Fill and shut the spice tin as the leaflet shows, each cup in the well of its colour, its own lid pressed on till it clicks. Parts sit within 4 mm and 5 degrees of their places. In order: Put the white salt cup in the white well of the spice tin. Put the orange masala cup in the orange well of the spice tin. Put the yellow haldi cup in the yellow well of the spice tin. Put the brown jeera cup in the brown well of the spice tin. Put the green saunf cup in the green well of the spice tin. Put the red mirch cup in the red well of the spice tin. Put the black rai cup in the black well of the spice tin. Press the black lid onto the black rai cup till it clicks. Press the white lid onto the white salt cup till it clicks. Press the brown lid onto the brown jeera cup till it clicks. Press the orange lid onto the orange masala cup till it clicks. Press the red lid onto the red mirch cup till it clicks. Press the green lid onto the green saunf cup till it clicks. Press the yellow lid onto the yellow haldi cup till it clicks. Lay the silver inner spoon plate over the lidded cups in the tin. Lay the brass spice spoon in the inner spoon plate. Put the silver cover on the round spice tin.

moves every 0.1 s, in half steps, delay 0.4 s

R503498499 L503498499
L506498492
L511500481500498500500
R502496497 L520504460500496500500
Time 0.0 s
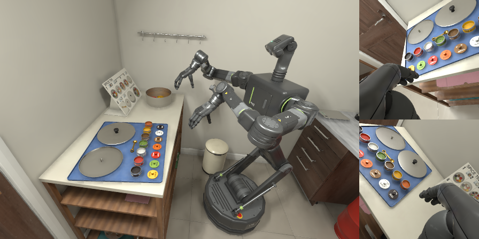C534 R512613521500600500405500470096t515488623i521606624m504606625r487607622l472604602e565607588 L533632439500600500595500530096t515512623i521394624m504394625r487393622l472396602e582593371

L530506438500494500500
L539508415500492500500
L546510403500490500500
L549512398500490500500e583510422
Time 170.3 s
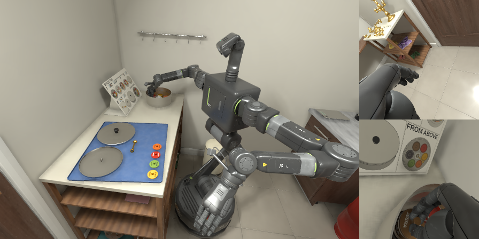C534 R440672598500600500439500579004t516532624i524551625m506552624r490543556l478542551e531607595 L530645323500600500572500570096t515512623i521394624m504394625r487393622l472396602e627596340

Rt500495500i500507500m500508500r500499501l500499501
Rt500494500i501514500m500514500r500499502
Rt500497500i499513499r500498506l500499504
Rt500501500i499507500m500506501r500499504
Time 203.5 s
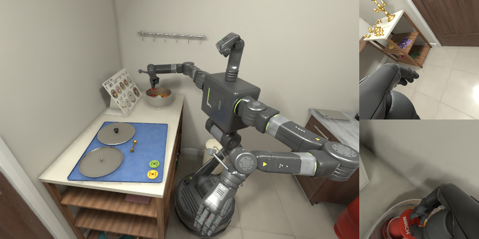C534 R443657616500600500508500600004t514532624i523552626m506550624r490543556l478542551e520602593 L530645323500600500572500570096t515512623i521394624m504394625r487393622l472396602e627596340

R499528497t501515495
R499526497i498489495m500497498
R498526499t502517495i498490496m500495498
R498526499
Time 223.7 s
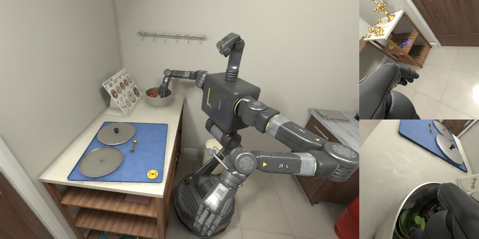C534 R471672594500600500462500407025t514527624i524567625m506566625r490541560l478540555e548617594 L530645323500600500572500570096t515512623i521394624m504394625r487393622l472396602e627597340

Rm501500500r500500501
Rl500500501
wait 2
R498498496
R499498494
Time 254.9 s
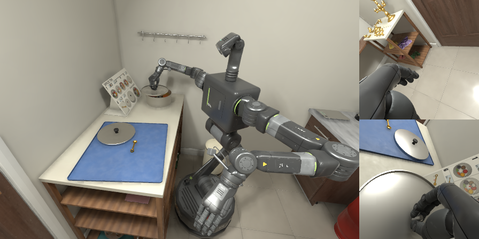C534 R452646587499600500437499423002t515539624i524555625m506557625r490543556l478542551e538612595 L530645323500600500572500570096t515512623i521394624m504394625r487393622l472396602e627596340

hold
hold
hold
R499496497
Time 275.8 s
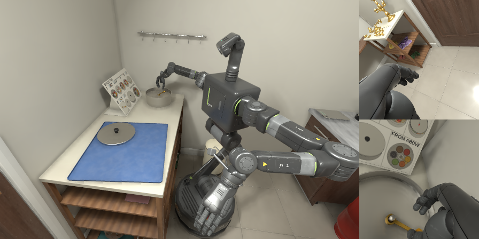C534 R461651610499600500419500559037t515521625i524573626m507573626r490540566l478539559e558621591 L530645323500600500572500570096t515512623i521394624m504394625r487393622l472396602e627596340

R446498388500462500500e444486507
R448500389498464499500e444482507
R447498390498464499500e438480506
R446500388500462500500
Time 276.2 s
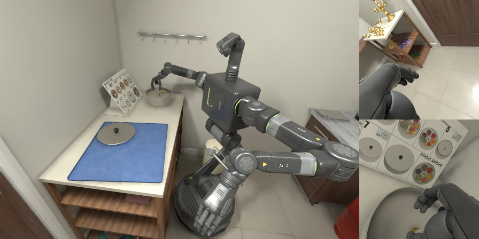C534 R454649594500600501410500543041t515519625i524575626m507576626r490540566l478539559e552619593 L530645323500600500572500570096t515512623i521394624m504394625r487393622l472396602e627596340

R446498388499462502500
R446498388499462502500
R446500388500462500500
R448500389500462500500
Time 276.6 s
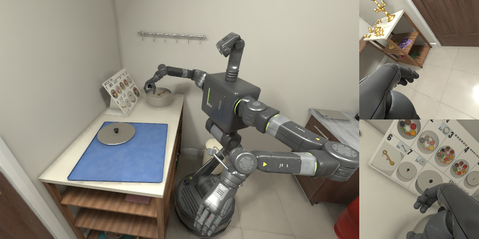C534 R442649569500600500401500516042t515519625i524575626m507576626r490540566l478539559e540615594 L530645323500600500572500570096t515512623i521394624m504394625r487393622l472396602e627596340

R446498388500464500500
R446498388497464501500
R446498388499464502500
R447498390499462502500
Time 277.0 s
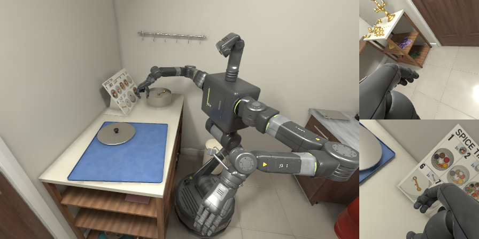C534 R432649547500600501401500490042t515519625i524575626m507576626r490540566l478539559e524608593 L530645323500600500572500570096t515512623i521394624m504394625r487393622l472396602e627596340

R448500389500462500500e410452440
R448500389500462500500e412454434
R445500389499464502500e414454424
R447506390499464502500e417468416
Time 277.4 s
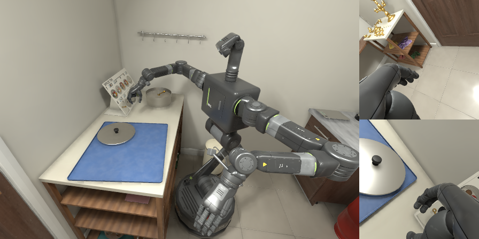C534 R422649525500600501406500465042t515519625i524575626m507576626r490540566l478539559e505598587 L530645323500600500572500570096t515512623i521394624m504394625r487393622l472396602e627596340

R447510390499464502500
R450522393499464502500
R453536399499466502500
R460554417500472500500
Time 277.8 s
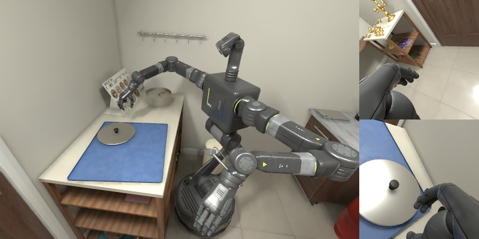C534 R411650503500600501418501442042t515519625i524575626m507576626r490540566l478539559e487589574 L530645323500600500572500570096t515512623i521394624m504394625r487393622l472396602e627596340

R469566440500478500500
R483560469499488502500
R494544488
R499518502
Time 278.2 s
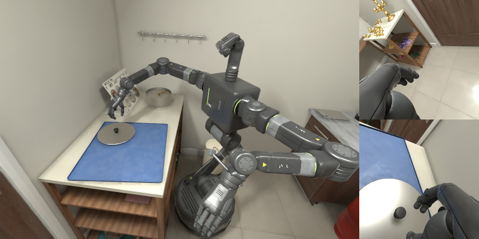C534 R402655482500600501435501424042t515519625i524575626m507576626r490540566l478539559e472588555 L530645323500600500572500570096t515512623i521394624m504394625r487393622l472396602e627596340

R501506503
hold
hold
hold
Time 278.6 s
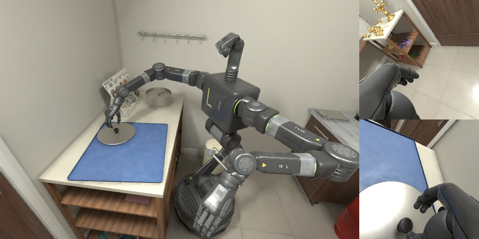C534 R398665475500600501441500419042t515519625i524575626m507576626r490540566l478539559e467595545 L530646323500600500572500570096t515512623i521394624m504394625r487393622l472396602e627596340

hold
hold
R502498504
R504498505
R502498504
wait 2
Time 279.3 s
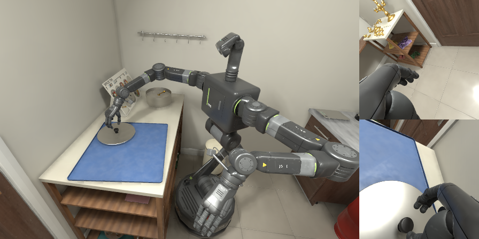C534 R398666475500600500441500420042t515519625i524575626m507576626r490540566l478539559e467596545 L530645323500600500572500570096t515512623i521394624m504394625r487393622l472396602e627596340

R501506503
R501518503
R498534503498498499500e495510489
R498542503e495520489
R498540503e497518491
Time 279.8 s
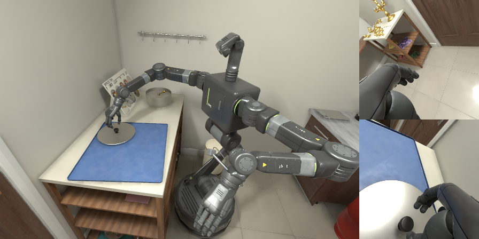C534 R399666476499600500441500420042t515519625i524575626m507576626r490540566l478539559e467596546 L530645323500600500572500570096t515512623i521394624m504394625r487393622l472396602e627596340

R501528503e499518497
R502512501
hold
R502498501
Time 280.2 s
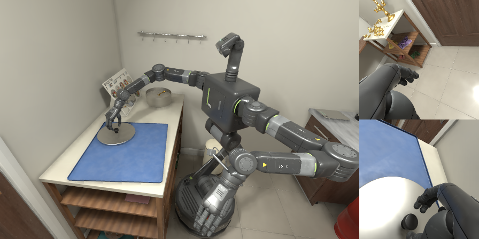C534 R398672476500600500441500419042t515519625i524575626m507576626r490540566l478539559e466598544 L530645323500600500572500570096t515512623i521394624m504394625r487393622l472396602e627596340

Rt500505500i500497500m500496500
Rt500507500i500494500m500494500
Rm500494500
Rt500505500i500494500m500494500
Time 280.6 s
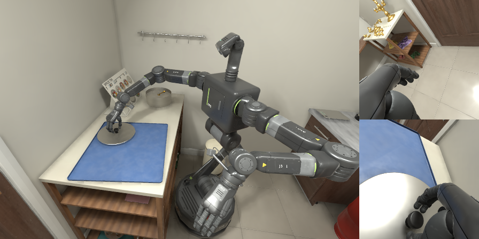C534 R398676476500600500441500419042t515519625i524575626m507576626r490540566l478539559e466600544 L530645323500600500572500570096t515512623i521394624m504394625r487393622l472396602e627596340

Rt500505500i500494500m500494500
Rt501500500i500494500m500494500
Rt501504499i500497499m499498499
Rt501513496i499494498m499495497r500500498l501500498
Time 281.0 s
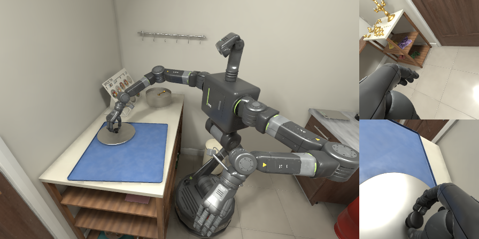C534 R398676476500600500441500419031t515525625i524570626m507570626r490540566l478539559e466600544 L530645323500600500572500570096t515512623i521394624m504394625r487393622l472396602e627596340

Rt502522493i498492497m499493496r500500497
Rt502523493i498490497m500491497l501500497
Ri498489497m500491497r500500497
Rr500500497l501500498
Rl500500498
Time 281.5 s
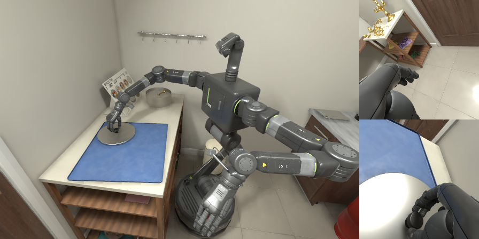C534 R398676476500600500441500419025t515526625i524566626m506566625r490540565l479539559e466600544 L530645323500600500572500570096t515512623i521394624m504394625r487393622l472396602e627596340

Rr500500497l500500498
hold
Rr500501497l500501498
R500492500
R500480500
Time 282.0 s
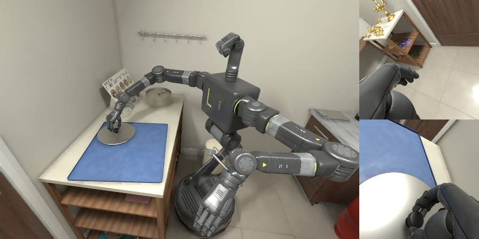C534 R399676476500600500441500419023t515528624i524567625m506565625r490540561l479539556e466600544 L530645323500600500572500570096t515512623i521394624m504394625r487393622l472396602e627596340

R499454502r500501498l500501498
R502426504
R506400512e510452524
R513390524r499502499l500501500e517446536
R519392542
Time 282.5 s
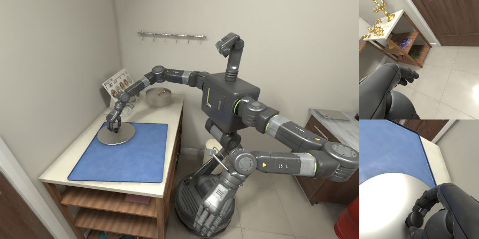C534 R398675476500600500441500419023t515528624i524567626m506566625r490541558l479540553e466600544 L530645323500600500572500570096t515512623i521394624m504394625r487393622l472396602e627596340

R529408564
R537430584
R545452597
R549472605
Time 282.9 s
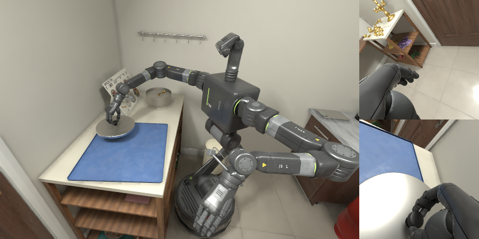C534 R399661477500600500441500419023t515528624i524567626m506566625r490542556l478541551e468592549 L530646323500600500572500570096t515512623i521394624m504394625r487393622l472396602e627596340

R550488607501500498500
R549496609
R549498609
R550498610
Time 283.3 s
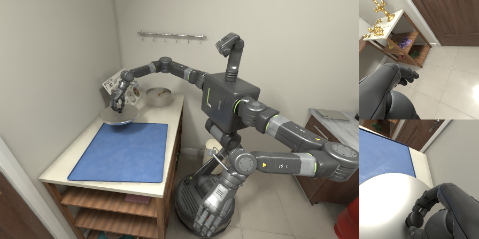C534 R406643493500600500441499419023t515528624i524567626m506566625r490543556l478542551e478588564 L530645323500600500572500570096t515512623i521394624m504394625r487393622l472396602e627596340

R550498607
R550498607
R548498606
R546498605e573534531
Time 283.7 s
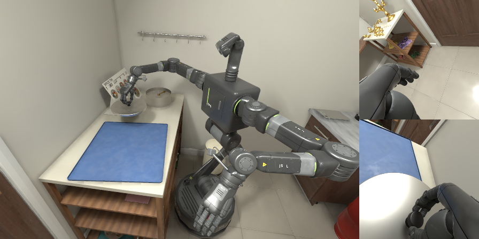C534 R416642514500600500441500419023t515528624i524567626m506566625r490543556l478542551e492593579 L530645323500600500572500570096t515512623i521394624m504394625r487393622l472396602e627596340

R547498608t501521494i499488497e572538526
R548498606e564538520
R548498606
R548500606
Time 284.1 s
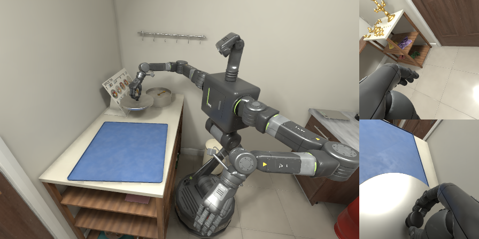C534 R425642533500600500441500419023t515528624i524567626m506566625r490543556l478542551e508599588 L530645323500600500572500570096t515512623i521394624m504394625r487393622l472396602e627596340

R548498606
R548498606
R546498605e535522502
R546498605e529520501
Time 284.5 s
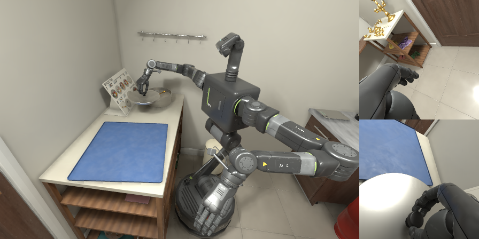C534 R434642555500600500441499419023t514528624i524566626m506566625r490543556l478542551e521606593 L530645323500600500572500570096t515512623i521394624m504394625r487393622l472396602e627596340

R546500605e523508502
R543504600e519502501
R539514591
R531520568
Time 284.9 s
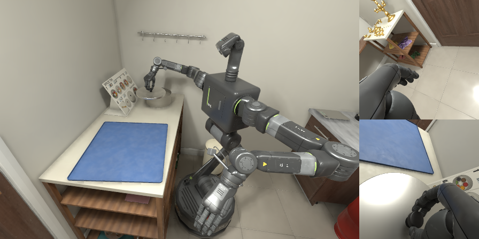C534 R445642579500600500441500419023t514528624i524566626m506566625r490543556l478542551e531610594 L530645323500600500572500570096t515512623i521394624m504394625r487393622l472396602e627596340

R518522541
R506518516
hold
hold
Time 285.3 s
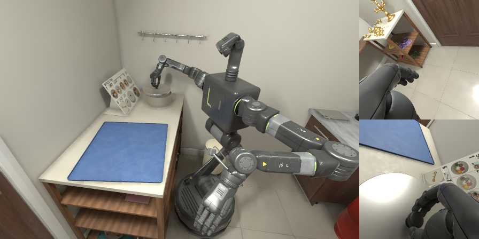C534 R455644599500600499441499419023t514528624i524566626m506566625r490543556l478542551e535612594 L530645323500600500572500570096t515512623i521394624m504394625r487393622l472396602e627596340

hold
Rt503521493i497488496
hold
hold
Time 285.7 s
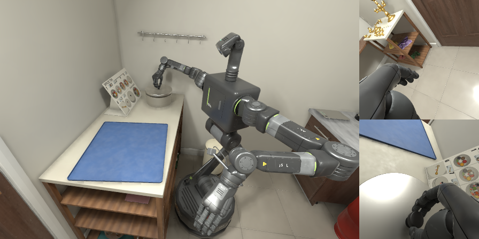C534 R457648605500600500441500419023t514528624i524566626m506566625r490543556l478542551e536612594 L530645323500600500572500570096t515512623i521394624m504394625r487393622l472396602e627596340

R498496496
R497496493
hold
hold
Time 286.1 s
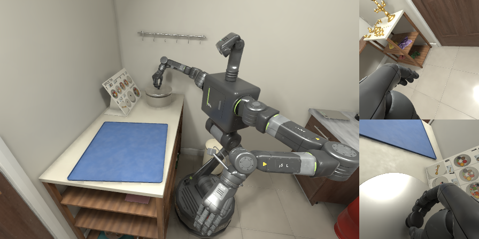C534 R457648605500600500441500419023t514528624i523566626m506566625r490543556l478542551e536612594 L530645323500600500572500570096t515512623i521394624m504394625r487393622l472396602e627596340

hold
R499510497
R499522497
R499528497
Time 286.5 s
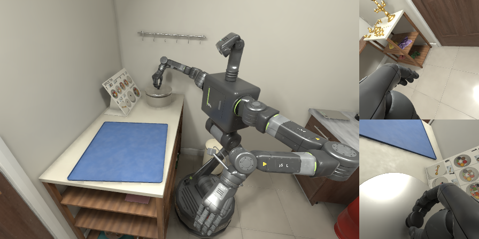C534 R457648604500600500441500419023t514528624i523567626m506566625r490543556l478542551e536612594 L530645323500600500572500570096t515512623i521394624m504394625r487393622l472396602e627596340

R498528499
R498524499
R499520497
hold
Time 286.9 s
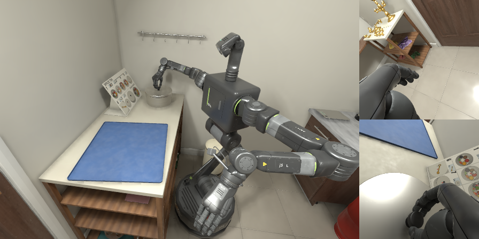C534 R457651604500600500441500419023t514528624i523567626m506566625r490543556l478542551e536613594 L530645323500600500572500570096t515512623i521394624m504394625r487393622l472396602e627596340

R499504497
hold
hold
R498500499
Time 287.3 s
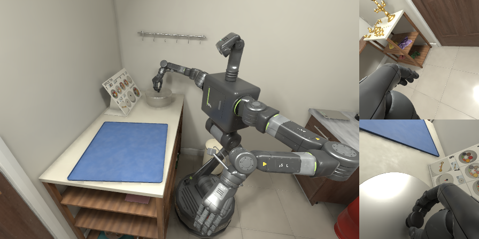C534 R457655604500600500441500419023t514528624i523566625m506565625r490543556l478542551e537614594 L530645323500600500572500570096t515512623i521394624m504394625r487393622l472396602e627596340

Rt502516496i499491498m500494498
Rt501506499i500497499m500498499
R499500497t500499500i500501500m500501500
Rt500499500m500501500
Rt500499500i499502500m500502500
Rt500498500i500503500m500502500
Rt500495500i500506500m500506500r500499501l500499501
Rt501493500i500506500m500507500r500499502l500500503
Rt501496500i500504500m500505500r500498506l500499504
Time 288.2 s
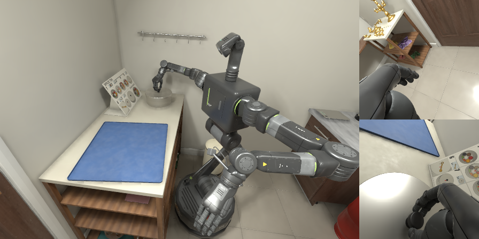C534 R457655604500600500441500419028t514525625i523568625m506567625r490543556l478542551e537614594 L530645323500600500572500570096t515512623i521394624m504394625r487393622l472396602e627596340

R498496499r500499504l501498506
Rr500499506l501498504
Rr500499505l501500502
Rl501500502
hold
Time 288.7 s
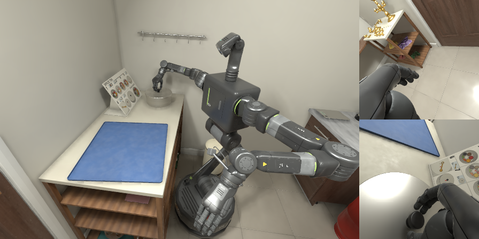C534 R457656604500600500441500419040t514519625i523574625m506574625r490542559l478542554e537614594 L530645323500600500572500570096t515512623i521394624m504394625r487393622l472396602e627596340

hold
R499486497l500499501
R499470497
R499442497
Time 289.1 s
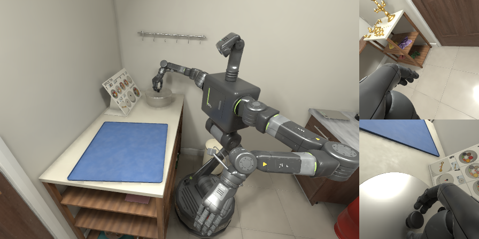C534 R457655604500600500441500419040t515519625i523575625m506574625r490540565l479540558e537614594 L530645323500600500572500570096t515512623i521394624m504394625r487393622l472396602e627596340

R501420496
R509406487
R519402476e504494501
R535408461
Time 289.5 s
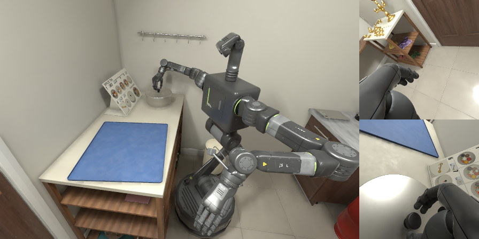C534 R457652604500600500441500419040t515519625i523575625m506574625r490540566l478539560e537613594 L530645323500600500572500570096t515512623i521394624m504394625r487393622l472396602e627596340

R545414449
R555430441e547492503
R553440442e554478503
R542458454e547472503
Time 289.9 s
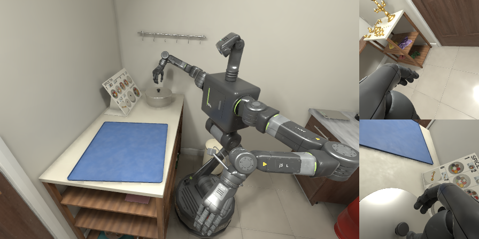C534 R460634602500600500441500419040t515519625i523575625m506574625r490540566l478539560e536610595 L530645323500600500572500570096t515512623i521394624m504394625r487393622l472396602e627596340

R524472468
R511488484
hold
hold
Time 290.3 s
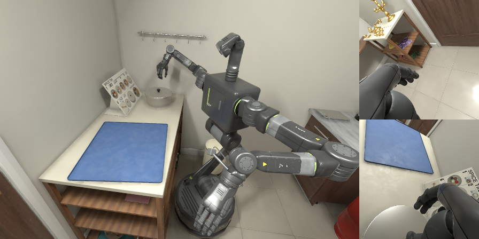C534 R470620591500600501441500419040t515519625i523575625m506574625r490540566l478539560e544609595 L530645323500600500572500570096t515512623i521394624m504394625r487393622l472396602e627596340

hold
hold
hold
hold
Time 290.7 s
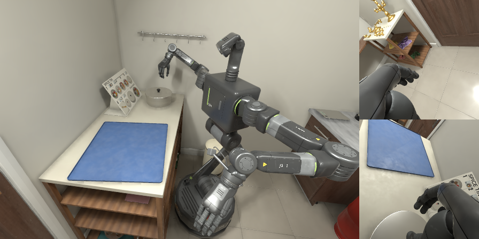C534 R473618588500600500441500419040t515519625i523575625m506574625r490540566l478539560e548607595 L530645323500600500572500570096t515512623i521394624m504394625r487393622l472396602e627596340

hold
hold
hold
hold
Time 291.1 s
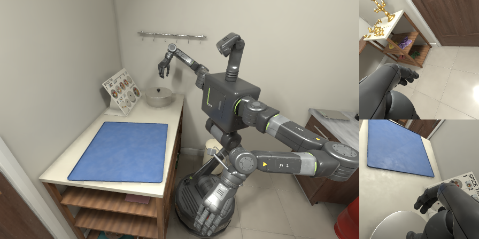C534 R473618588500600500441500419040t515519625i523575625m506574625r490540566l478539560e548607595 L530645323500600500572500570096t515512623i521394624m504394625r487393622l472396602e627596340

hold
hold
hold
hold
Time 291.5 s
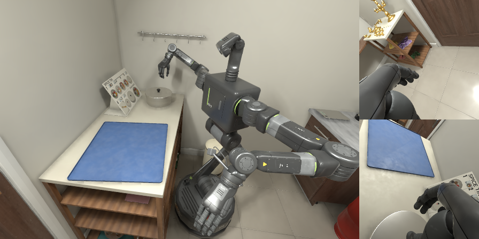C534 R473618588500600500441500419040t515519625i523575625m506574625r490540566l478539560e548607595 L530645323500600500572500570096t515512623i521394624m504394625r487393622l472396602e627596340

done
